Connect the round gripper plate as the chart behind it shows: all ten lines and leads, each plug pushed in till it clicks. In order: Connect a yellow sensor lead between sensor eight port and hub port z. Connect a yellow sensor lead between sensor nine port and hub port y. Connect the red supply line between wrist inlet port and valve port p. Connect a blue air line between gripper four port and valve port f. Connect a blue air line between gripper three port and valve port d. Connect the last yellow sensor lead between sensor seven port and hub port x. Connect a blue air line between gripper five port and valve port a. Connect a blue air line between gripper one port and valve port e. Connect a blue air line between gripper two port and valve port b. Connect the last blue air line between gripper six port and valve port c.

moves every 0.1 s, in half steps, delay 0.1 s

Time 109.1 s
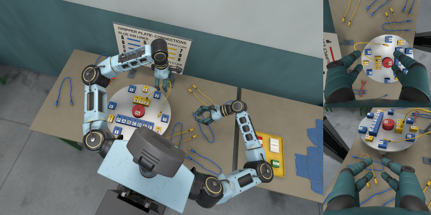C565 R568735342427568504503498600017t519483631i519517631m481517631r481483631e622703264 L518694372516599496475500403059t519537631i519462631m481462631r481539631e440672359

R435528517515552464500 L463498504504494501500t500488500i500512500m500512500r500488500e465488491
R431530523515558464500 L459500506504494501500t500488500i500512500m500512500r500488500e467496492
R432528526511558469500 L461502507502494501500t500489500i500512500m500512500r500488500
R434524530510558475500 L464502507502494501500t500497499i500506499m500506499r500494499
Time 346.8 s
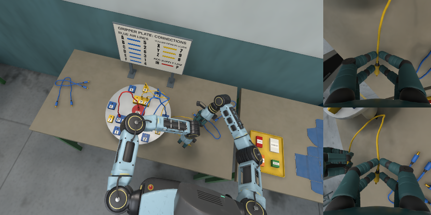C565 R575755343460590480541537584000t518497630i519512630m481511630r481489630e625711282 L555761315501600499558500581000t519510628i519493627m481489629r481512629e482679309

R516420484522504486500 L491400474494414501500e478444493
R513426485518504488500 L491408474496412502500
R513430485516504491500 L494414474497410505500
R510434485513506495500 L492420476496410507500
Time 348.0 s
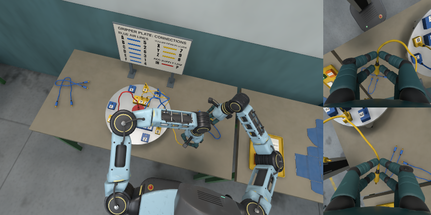C565 R581720337471595508552509585000t518497630i519512630m481511630r481489630e638701277 L553719305500600490415505553000t519510628i519494627m481489629r481511629e477655302

R495448482505510503500e516468494 L476436503482412505500
R496450481504512505500 L471436507482414502500
R495454479504512505500 L466436511480414501500e454478483
R495454479503512507500 L460436516479414498500e444480479
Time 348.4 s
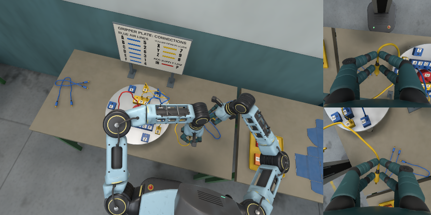C565 R581711334469594513557508582000t518497630i519512630m481511630r481489630e640696276 L550708305506598481400506501000t519510628i519494627m481489629r481511629e470651300

R492454480503512507500 L456436518479414495500e436484476
R490456479503514507500 L449436521478416493500e426490474
R490456479503514507500e509476494 L445438523478416490500e421494470
R490458476503514507500e514468490 L440438524479416488500e415496464
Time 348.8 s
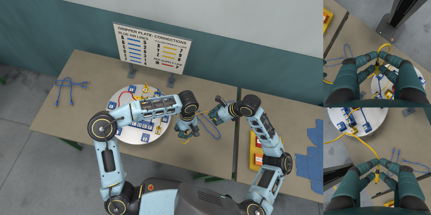C565 R580703331466593517563508577000t518497630i519512630m481511630r481489630e642694275 L542697309520595475414506450000t519510628i519494627m481489629r481511629e457648295

R490458476502516508500e513472492 L437438525481418485500e413500458
R490458476502516508500e509480494 L433438527484418482500e408506450
R488458475502516508500 L430438528485418480500e410512444
R488460475502516508500 L428438528487418477500e412518438
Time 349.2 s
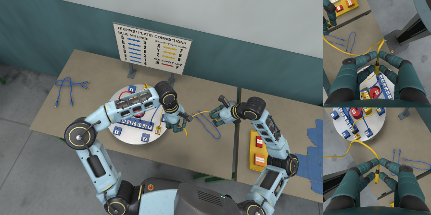C565 R578696327464591522570510571000t518497630i519512630m481511630r481489630e644690273 L532686314542589481450505413000t519510628i519494627m481489629r481511629e441649286

R488460475502516508500 L425438529490420476500e415522433
R489462473502518508500 L422438529494420474500e420528429
R489464473502518508500 L422440526496422473500
R491468477502516508500 L430448520499432477500
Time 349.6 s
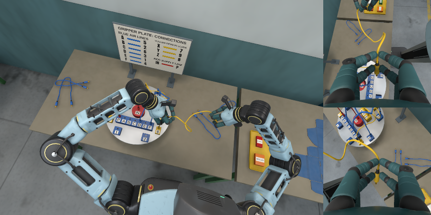C565 R576689323462589527576513563000t518497630i519512630m481511630r481489630e645687273 L519675320560580501498503400000t519510628i519493627m481489629r481511629e426654273

R492474480502512508500 L443458517501444481500e457538461
R496484488 L466474511502464489500e475528480
hold
L497496501
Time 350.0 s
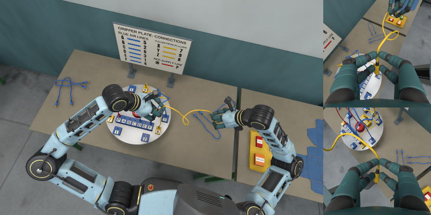C565 R574685320461587530580516558000t518497630i519512630m481511630r481489630e645686272 L510668324565573521529502404000t519510628i519493627m481489629r481511629e420659268

hold
hold
hold
hold
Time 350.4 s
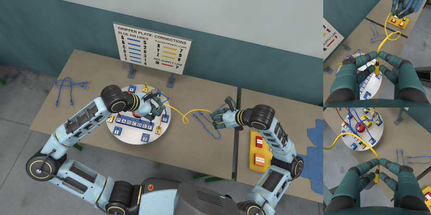C565 R574685321460587530580516558000t518497630i519512630m481511630r481489630e645686272 L510668324564573522530502405000t519510628i519493627m481489629r481511629e420659268

R499500497500502500500
L502498497
hold
Lt500484492
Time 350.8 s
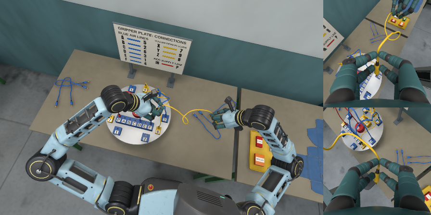C565 R574685321461587530580516558000t518497630i519512630m481511630r481489630e645686272 L510668324564573522530502405000t519510628i519493627m481489629r481511629e420659268

hold
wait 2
B500501499
B499503498
B499505497
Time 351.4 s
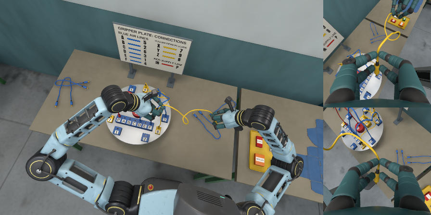C565 R574685321461587531580516557000t518497630i519512630m481511630r481489630e645686272 L510668324564574522530502405000t519510628i519493627m481489629r481511629e420659268

B499506496
B499507496
B498508495
B498509494
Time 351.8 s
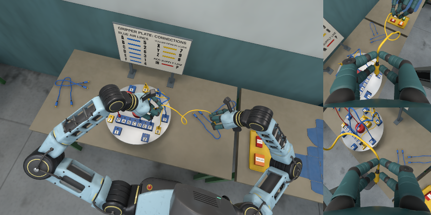C565 R572685320461587531581516556000t518497630i519512630m481511630r481489630e642686270 L508668324565574521529502404000t519510628i519493627m481489629r481511629e417659270

B498510494
B498510494
B498510494
B498509494
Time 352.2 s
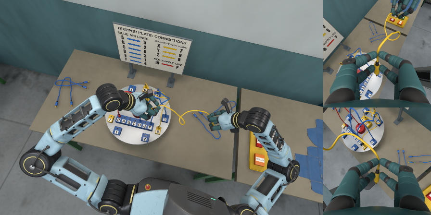C565 R570685319462587532582516555000t518497630i519512630m481511630r481489630e639686268 L505668324565573520527502404000t519510628i519493627m481489629r481511629e414659271

B498509494
B498509495
B498508495
B499506496
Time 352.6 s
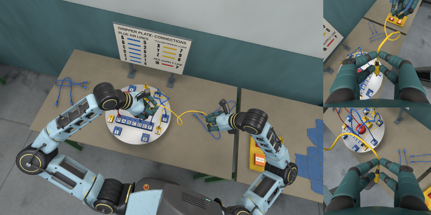C565 R568685318462587532583516553000t518497630i519512630m481511630r481489630e636686266 L503668324565573519525502403000t519510628i519493627m481489629r481511629e411659273

B499505496
B499504497
B499503498
hold
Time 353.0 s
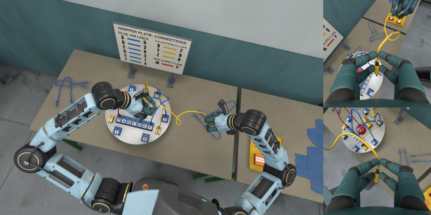C565 R567685317463587533583516553000t518497630i519512630m481511630r481489630e634686265 L502668325565573518524502403000t519510628i519493627m481489629r481511629e410659274

hold
B500502499
B500504498
B499505497
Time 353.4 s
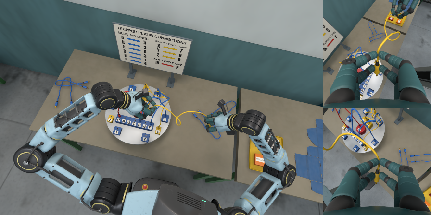C565 R567685317463587533584516552000t518497630i519512630m481511630r481489630e634686264 L502668325565574518524502403000t519510628i519493627m481489629r481511629e409659274

B498506496
B498508495
B498509495
B498509494
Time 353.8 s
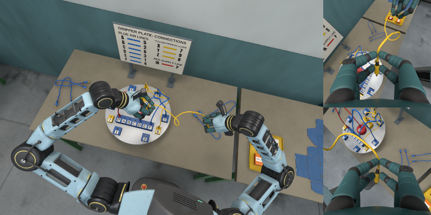C565 R564685316463587533584516551000t518497630i519512630m481511630r481489630e631686263 L500668324566573517523502403000t519510628i519493627m481489629r481511629e406659276

B498510494
B498510494
B498510494
B498509494
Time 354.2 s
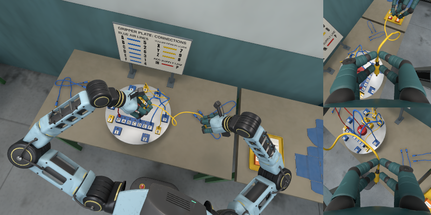C565 R562685315464587534585516550000t518497630i519512630m481511630r481489630e627686260 L498668325566573516521502402000t519510628i519493627m481489629r481511629e403659278

B499509494
B499508495
B498507495
B498506496
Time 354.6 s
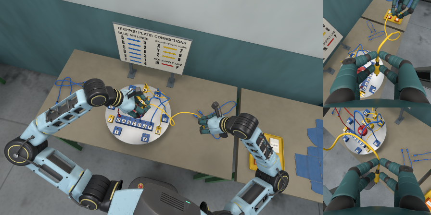C565 R560685315464587535586516548000t518497630i519512630m481511630r481489630e625686259 L496668326566573514519502402000t519510628i519493627m481489629r481511629e401659280

B499505497
B500503498
B500502499
hold
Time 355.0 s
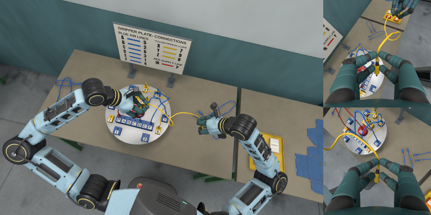C565 R559685314465587535586516548000t518497630i519512630m481511630r481489630e623686258 L495668326566573514519502402000t519510628i519493627m481489629r481511629e399659281

B500501499
Li500524485 B499503498
B499505497
B499506496
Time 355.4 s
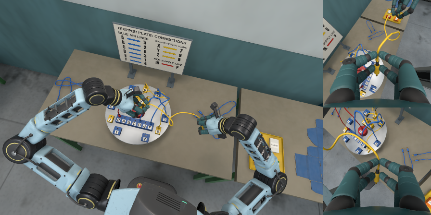C565 R558685314465587535587516547000t518497630i519512630m481511630r481489630e622686257 L495668325566574514518502402000t519510628i519493627m481489629r481512629e398659281

B498507496
B498508495
B498509494
B498509494
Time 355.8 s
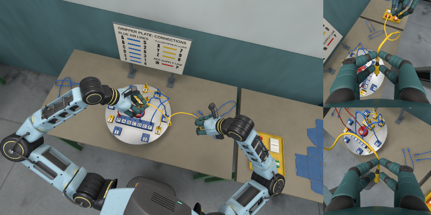C565 R556685313465587536587516546000t518497630i519512630m481511630r481489630e619686256 L493668326567573513516502401000t519510628i519493627m481489629r481512629e396659283

B498509494
B498510494
B498510494
B498509494
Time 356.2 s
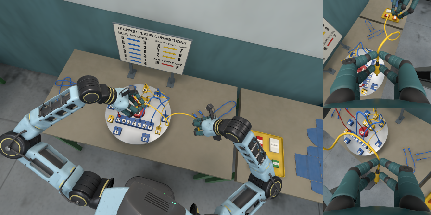C565 R554685313466587536588516544000t518497630i519512630m481511630r481489630e616686254 L490668326567573511515502401000t519510628i519493627m481489629r481512629e393659285

B498509495
B499508495
B499507496
B499505497
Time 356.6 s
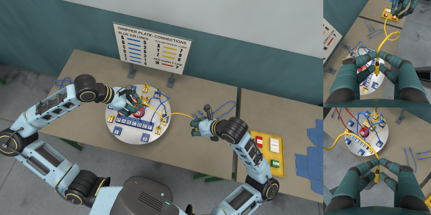C565 R551685312467587537589516543000t518497630i519512630m481511630r481489630e613686252 L488668327567573510513502401000t519510628i519493627m481489629r481512629e390659287

B499504497
hold
hold
B500501500
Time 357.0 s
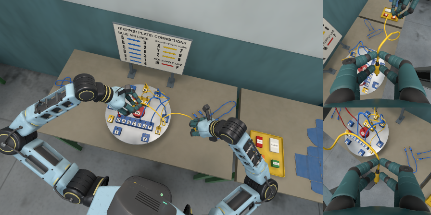C565 R551685312467587537589516542000t518497630i519512630m481511630r481489630e612686252 L488668327567573510513502401000t519510628i519493627m481489629r481512629e390659288

B499502499
B499504497
B499505496
B499507496
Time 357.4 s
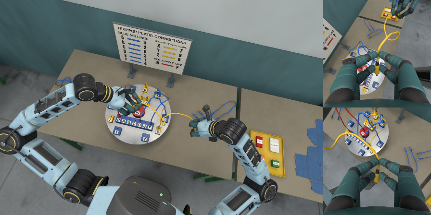C565 R550685311467587537589516542000t518497630i519512630m481511630r481489630e611686251 L487668327567574510512502401000t519510628i519493628m481489629r481512629e389659289

B498508496
B498509495
B498509494
R499498497 B498509493
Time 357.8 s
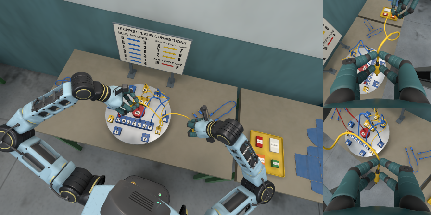C565 R547685311468587538590516540000t518497630i519512630m481511630r481489630e607686249 L485668327567573509510502401000t519510628i519493628m481489629r481512629e386659290

B498510494
B498510494
B498510494
B498509494
